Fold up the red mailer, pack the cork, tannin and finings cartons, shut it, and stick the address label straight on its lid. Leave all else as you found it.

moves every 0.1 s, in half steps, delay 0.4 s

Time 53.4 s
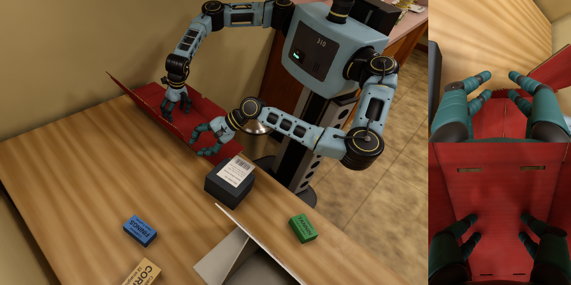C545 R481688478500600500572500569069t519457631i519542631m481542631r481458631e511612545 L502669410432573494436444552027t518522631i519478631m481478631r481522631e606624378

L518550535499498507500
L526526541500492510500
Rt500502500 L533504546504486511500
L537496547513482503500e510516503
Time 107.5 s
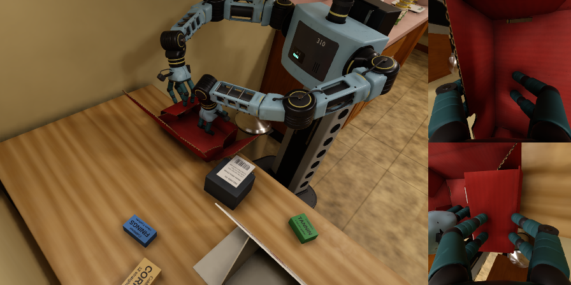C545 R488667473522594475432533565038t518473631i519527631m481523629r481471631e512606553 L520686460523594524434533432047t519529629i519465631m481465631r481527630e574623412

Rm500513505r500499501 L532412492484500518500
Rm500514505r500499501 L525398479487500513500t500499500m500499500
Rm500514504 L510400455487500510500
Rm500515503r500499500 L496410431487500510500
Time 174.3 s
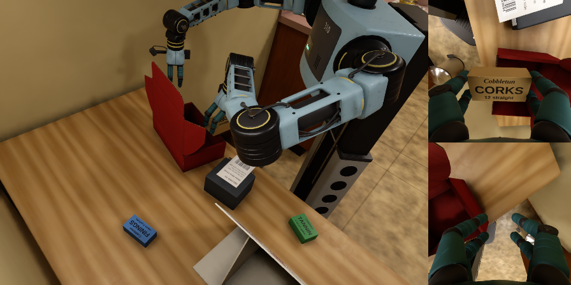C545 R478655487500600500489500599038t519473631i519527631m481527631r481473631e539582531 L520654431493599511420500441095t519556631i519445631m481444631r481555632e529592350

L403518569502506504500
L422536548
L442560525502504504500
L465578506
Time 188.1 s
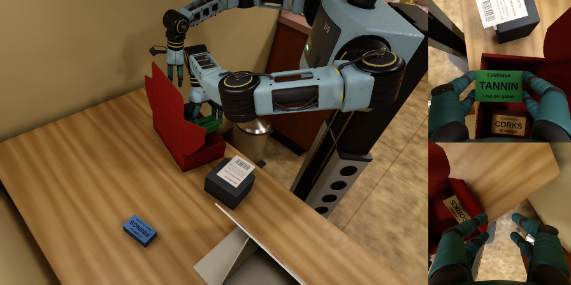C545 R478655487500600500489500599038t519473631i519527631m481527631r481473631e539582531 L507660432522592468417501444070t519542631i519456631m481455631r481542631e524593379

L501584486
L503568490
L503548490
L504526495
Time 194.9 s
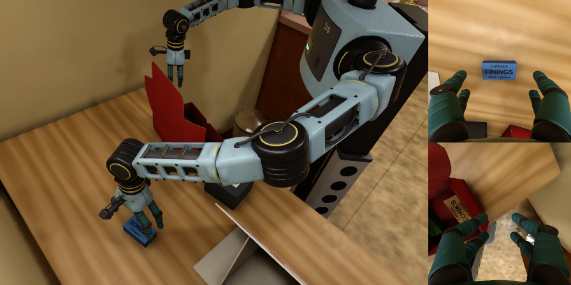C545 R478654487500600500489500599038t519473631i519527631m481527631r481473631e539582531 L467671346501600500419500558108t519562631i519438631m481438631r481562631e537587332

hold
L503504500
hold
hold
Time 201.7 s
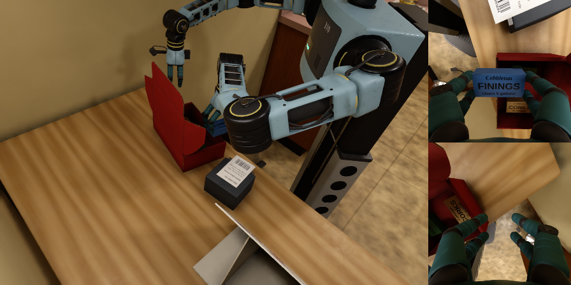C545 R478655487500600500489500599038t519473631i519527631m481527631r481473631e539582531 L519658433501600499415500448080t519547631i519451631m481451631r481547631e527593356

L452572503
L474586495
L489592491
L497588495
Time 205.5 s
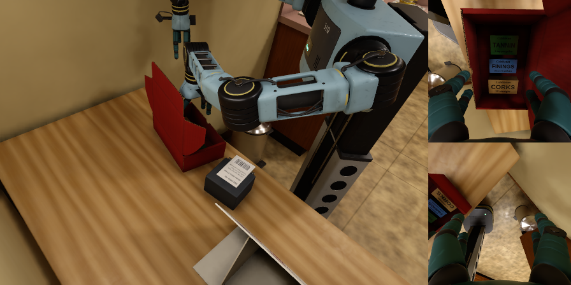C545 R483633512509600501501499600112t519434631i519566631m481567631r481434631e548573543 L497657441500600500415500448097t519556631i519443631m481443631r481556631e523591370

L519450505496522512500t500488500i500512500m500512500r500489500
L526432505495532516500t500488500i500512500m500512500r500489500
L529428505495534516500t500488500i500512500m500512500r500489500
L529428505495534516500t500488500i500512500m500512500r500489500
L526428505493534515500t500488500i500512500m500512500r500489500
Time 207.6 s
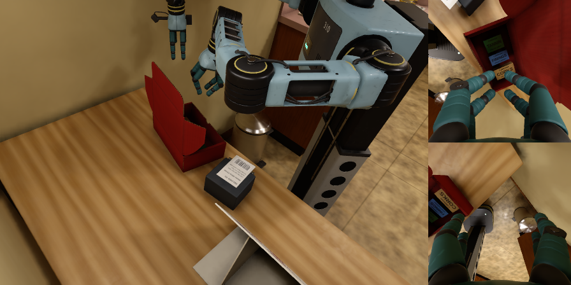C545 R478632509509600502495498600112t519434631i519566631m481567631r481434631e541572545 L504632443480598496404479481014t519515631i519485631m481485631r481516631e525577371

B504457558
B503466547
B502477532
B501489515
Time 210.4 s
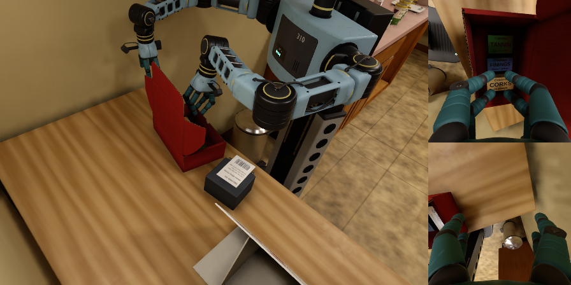C545 R454657497508600505461499592112t519434631i519566631m481567631r481434631e500597551 L500656444482598489416479450014t519515631i519485631m481485631r481515631e545602382

R471506482 L486510486
R438514466 L469520475
R415518453 L470518476
R412520446 L483510486
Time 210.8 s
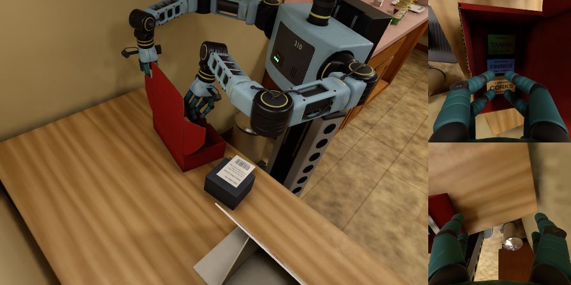C545 R454659497508600505461499592112t519434631i519566631m481567631r481434631e500599551 L500658444482598489416479450014t519515631i519485631m481485631r481515631e545604382

R426514439
R448508431
R489502423
R523498422
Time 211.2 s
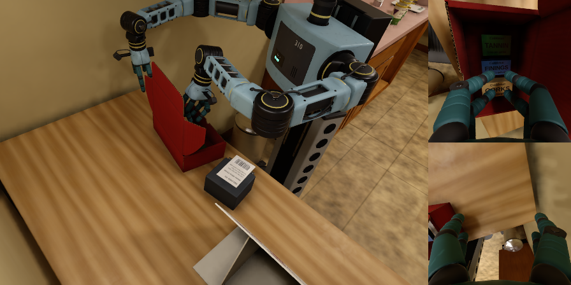C545 R445661493509600505461499592112t519434631i519566631m481567631r481434631e497600541 L496661441483598489416480450014t519515631i519485631m481485631r481515631e545605381

R532498444
hold
L503500500
R504500498499498502500
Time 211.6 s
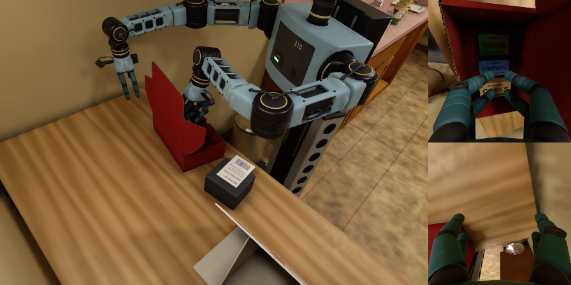C545 R434663481509599504461499592112t519434631i519566631m481567631r481434631e495602520 L495661441483598489416479450014t519515631i519485631m481485631r481515631e545605381

hold
R504498501
hold
hold
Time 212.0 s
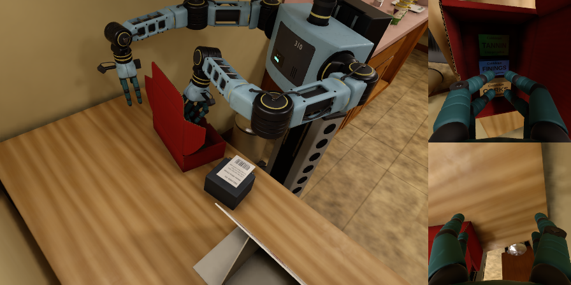C545 R438663474508600505461499592112t519434631i519566631m481567631r481434631e495602518 L496661441482598489416479450014t519515631i519485631m481485631r481515631e545605381

R510512500 L502526501
R517524498500498500500 L502554501500498500500
R517522498 L502574501
L503576500
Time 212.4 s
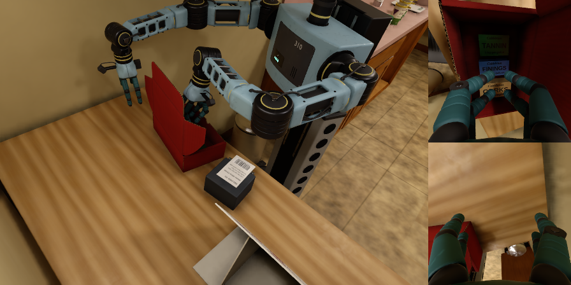C545 R438663474507600504460499592112t519434631i519566631m481567631r481434631e495602519 L496661441482598489416479450014t519515631i519485631m481485631r481515631e545605381

L503566500
R503500500 L503554500
L503540500
R507498501 L503530500
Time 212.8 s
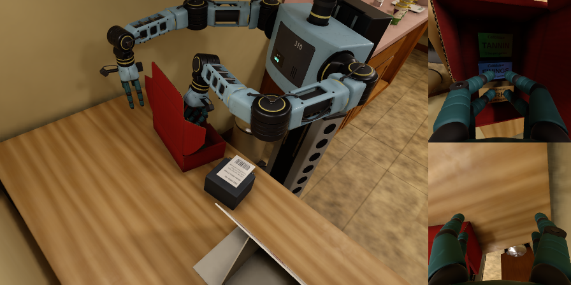C545 R440666474507600505460499592112t519434631i519566631m481567631r481434631e495603521 L496669441483598489416480449014t519515631i519485631m481485631r481515631e545608382

R525498507500498500500
R544498515502496501500 L503510500
R558498520502496504500 Lm500498501
R564496520502498507500 Lm500497501
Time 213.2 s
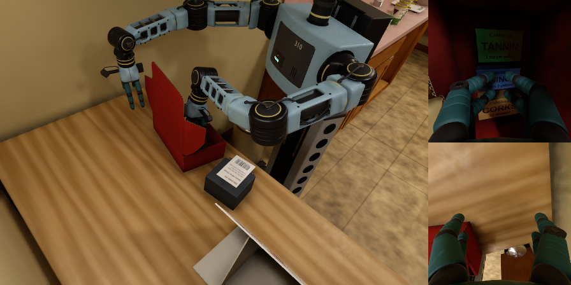C545 R440667474507600504460499591112t519434631i519566631m481567631r481434631e495603521 L495679441483598489416480449014t519515631i519485631m481485631r481515631e545613383

R568494510503500510500 Li500497501m500496501
R570492499503500510500 Li500496502m500495502
R565492485503498510500r500498499 L500506497500498503500m500495502
R555494479504498508500 Lm500495502
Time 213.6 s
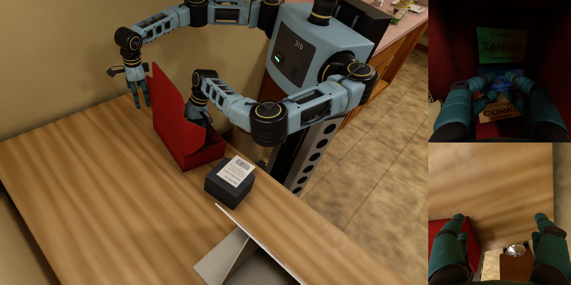C545 R446667476506600505458498591112t519434631i519566631m481567631r481434631e495603529 L496681441483598489416480449012t519515631i519487630m481488630r481515631e546614384

R536504480r500494498 Li500496502m500494502
R517512488r500493497
R507520495r500493497 Li500495503m500494503
R502524497 Lm500493503
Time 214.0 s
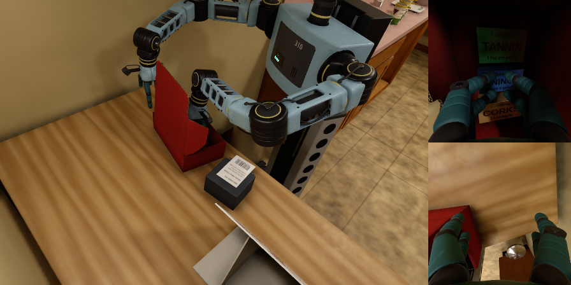C545 R457666477498600507459493591112t519434631i519566631m481567631r481438633e496602539 L496681441483598489417480449012t519515631i519487630m481487630r481515631e546614383

R501524498r500495498
R500522497t500498499 L501502498i500494503
R500522497 L501466498m500493502
L500422497m500493502
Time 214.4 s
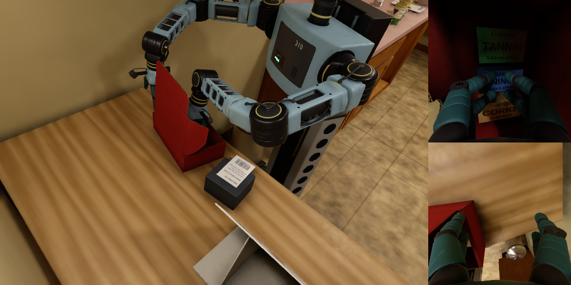C545 R461667475496600508459491591112t519435632i519566631m481567631r481435631e496602538 L496680441482598489417479448012t519515631i519486630m481487630r481515631e546614383

Rr500500499 L497386498500500500500i500498500m500498500
Rr500501501 L497372495i500502498m500503499
Rr500502501 L495370493i500503498
Rr500503501 L493370492i500503499m500504499
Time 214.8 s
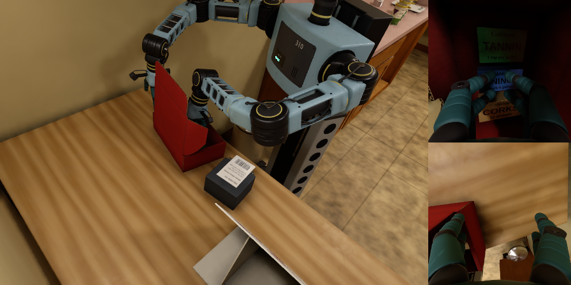C545 R461669475497600505459494591112t518434631i519566631m481567631r481431630e496603539 L496679441482598489417479448015t519515631i519484632m481483632r481515631e546613383

Rt501498500 L492370491
Rr500504502 L492370491
L492370491
Rr500504502 L491372493e503420512
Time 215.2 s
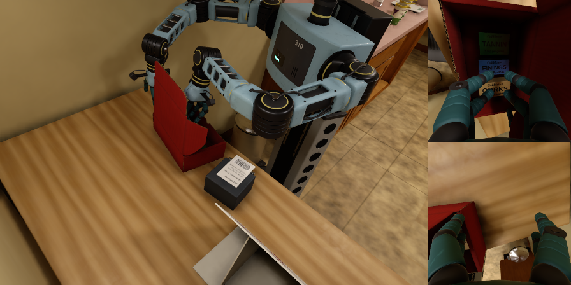C545 R461669475497600504458495591112t518434631i519566631m481567631r481430630e497603539 L495659441482598489417479448016t519515631i519483632m481483632r481515631e545604381

Rt501497499r500505502e495498483 L489372491e509402517
L487376490e514400521
Rr500506502 L470394479502500497500
L450418466505500491500e505448529
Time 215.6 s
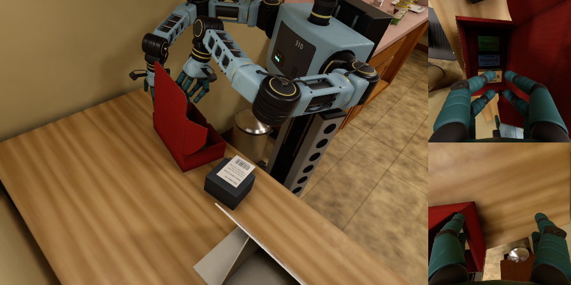C545 R461669474497600504458495591112t518435632i519566631m481567631r481431630e497603539 L494636440482598489417479448014t519515631i519485631m481485631r481515631e544594382

Rt501496498r500506502 L424448451507500488500e495466542
Rr500506502 L411470442508500486500e485484554
L432488454507500491500e487496543
Rr500507503
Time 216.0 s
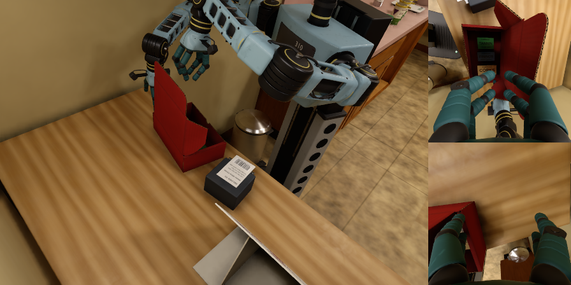C545 R461669474497600504459495591112t518435632i519566631m481567631r481432630e496603539 L491615438483598489417480448014t519515631i519485631m481485631r481515631e546578385

Rt502495499 L490502490
hold
Rt502495498r500508503
Rr500508503 Lt500495500i500506500m500506500r500496500
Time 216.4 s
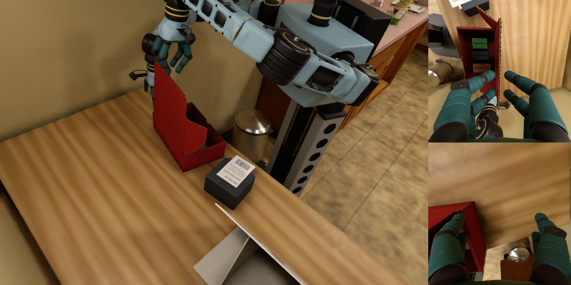C545 R461669474497600504458495591112t518435631i519566631m481567631r481432630e496602539 L478607430491599494415490448014t519515631i519485631m481485631r481515631e544574393

Rt501494497r500509503 L506508499500502500500
L513512503t500495500i500506500m500506500r500496501
L513510503t500495500i500506500m500506500r500496501
L507506501t500495500i500506500m500506500r500495500
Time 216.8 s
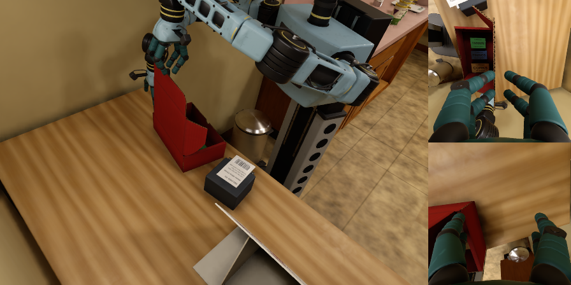C545 R461669474497600504459495591112t519435632i519566631m481567631r481432631e496602539 L477607430491599495415490448014t519515631i519485631m481485631r481515631e544574394

Rr500510504 L503510500t500495500r500494500
L500518497t500497499i500505498m500505498r500495498
Rt501493498 L500524497t500495498i500509496m500508497r500492497
Rt501493497r500511503 L501524496i500507497m500507497r500493497
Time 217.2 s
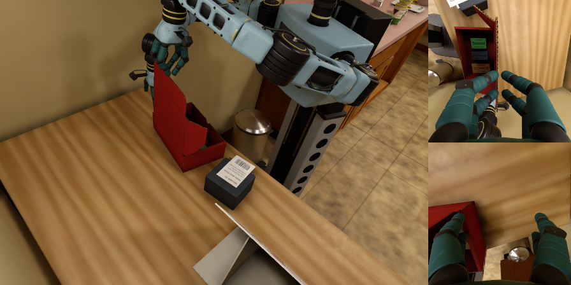C545 R461669474497600504459495591112t519435631i519566631m481567631r481432630e496602539 L478609430491599494415489448001t519509631i519492632m481491631r481511631e544575392

L509518502498500506500i500507497
L516512505494500511500
Rr500511504 L523506510490500515500t500494497i500510495m500508496r500492496
Rt500493497r500512504 L524508511490500515500
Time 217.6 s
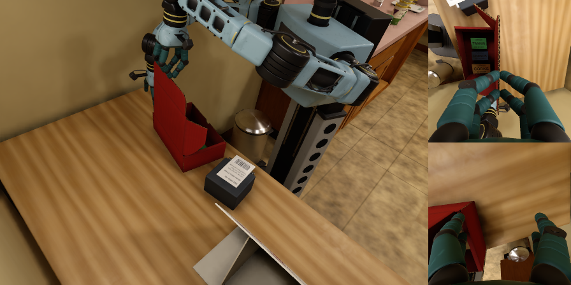C545 R461669474497600504459495591112t519435632i519566631m481567631r481432631e496602539 L478611430491599494415489448000t519506631i519494632m481495631r481507631e544576391

L524508511490500515500
L526508513492500514500i500510496
Rr500513504 L524510511490500515500
L526512513490500515500
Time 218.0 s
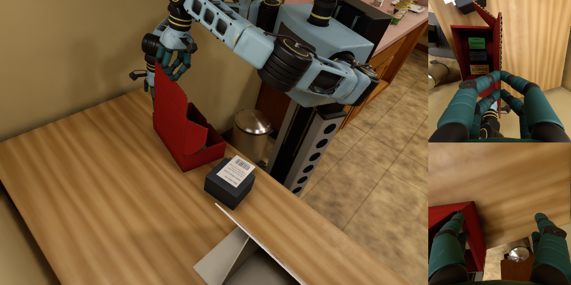C545 R461669474497600504459495591112t519434631i519566631m481567631r481433630e496602539 L480613432485599491416483449000t519506631i519495631m481496631r481506631e545576388

Rr500513505 L524512511490500515500
L524514511490502515500
Rr500514505 L524514511490502515500
L524516511489500517500
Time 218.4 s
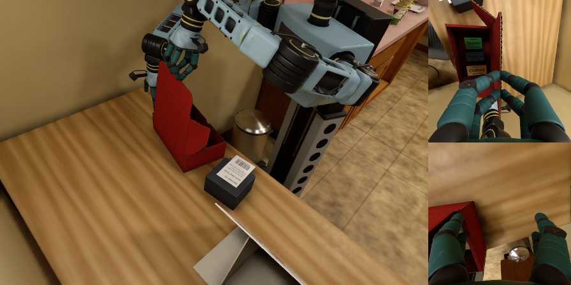C545 R461669474497600504459495591112t519434631i519566631m481567631r481433630e496602539 L484614434476596485418472450000t519506631i519495632m481496631r481507631e547574385

Rr500515505 L521516512491500518500t500494498
L521518512490500520500
L521520512488500521500
Rr500516505 L520522510487500520500
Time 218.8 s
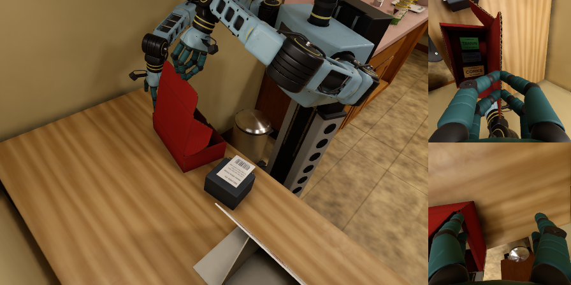C545 R461669474497600504459495591112t519434631i519566631m481567631r481432631e496603539 L489615436466592480421460453000t519505631i519496631m481496631r481507631e549573384

L520524510487500520500
L520524510488500519500i500510495m500509496r500490496
L519526508492500514500t500492497i500512494m500510495r500488495
Rr500517505 L517526508497500508500t500491496i500513493m500512494r500487494
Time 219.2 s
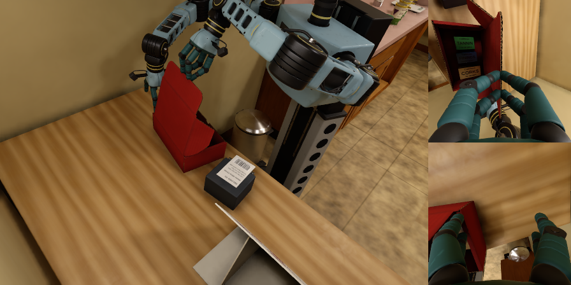C545 R461669474497600504459495591112t519434631i519566631m481567631r481433631e496603539 L492616439455585473427447456000t519506631i519495632m481496631r481507631e549571384

Rt500494498 L518532509500500500500t500490496i500514493m500513494r500486494
L518536509505500494500i500515492m500514493r500485493
L518540509505500491500t500489495i500517491m500515492r500483492
Rr500517505 L517542508506500492500t500488494i500518490m500517491r500482491
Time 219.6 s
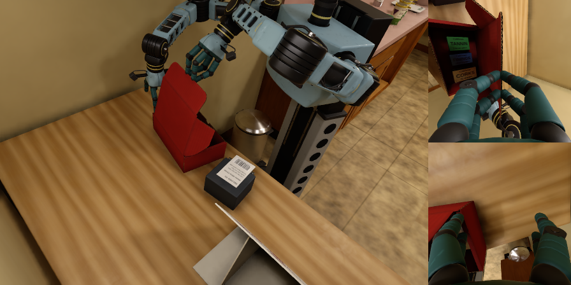C545 R461669474497600504459495591112t519434631i519566631m481567631r481433631e496603539 L496619441445577467434436461000t519506631i519495632m481496631r481508631e549569387

R502516501 L513544506505500494500i500519489m500518490r500481491
Rr500518505 L510546503505500494500t500487494i500520488m500519489r500480490
L506548499t500486493i500521487m500520488r500479489
L500552497501500498500i500522487
